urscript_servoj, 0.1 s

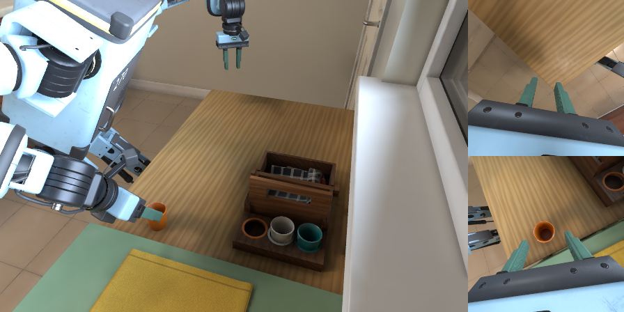R joints 82 123 -87 137 124 -35 -75, 260 -400 89, 29 50 -82, 87 -49 1, 72. L joints 127 68 -98 130 91 -87 -8, 397 292 131, -1 -1 -100, -94 -35 1, 35. Torso joints 360. Base. Camera 497 -852 605, -7 78 -62, 100 8 0
servoj([1.4315, 2.1437, -1.5165, 2.3849, 2.1703, -0.6147, -1.3089]) # right
rq_move(89) # right
servoj([2.2207, 1.1844, -1.7139, 2.2614, 1.5943, -1.5107, -0.1418]) # left
rq_move(174) # left
set_torso([0.360])
set_base([0.000, 0.000, 0.0000])

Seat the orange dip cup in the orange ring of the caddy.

servoj([1.3790, 2.0807, -1.5353, 2.3956, 2.0924, -0.5235, -1.2517]) # right
rq_move(103) # right
servoj([2.2207, 1.1830, -1.7141, 2.2600, 1.5943, -1.5108, -0.1420]) # left
set_base([0.000, 0.000, -0.0001])
